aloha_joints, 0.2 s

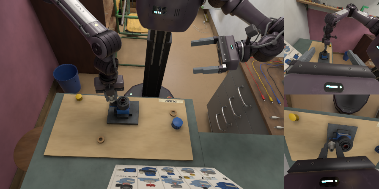R joints 107 42 -117 102 -73 9 133, 483 -202 141, 0 0 -100, -27 96 0, 24. L joints 47 60 -25 113 -62 40 -112, 447 96 393, -1 -96 -29, -99 -2 10, 110. Torso joints 804. Base. Camera 910 -61 783, -59 -1 -81, -10 99 6
[0.817, 1.051, -0.432, 1.976, -1.086, 0.706, -1.949, 1.00, 1.874, 0.727, -2.038, 1.782, -1.265, 0.161, 2.323, 0.22, 0.804, 0.000, 0.000, 0.000]

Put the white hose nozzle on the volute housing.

[0.819, 1.051, -0.432, 1.975, -1.087, 0.706, -1.948, 1.00, 1.860, 0.729, -2.020, 1.777, -1.278, 0.154, 2.588, 0.31, 0.803, 0.000, 0.000, 0.000]
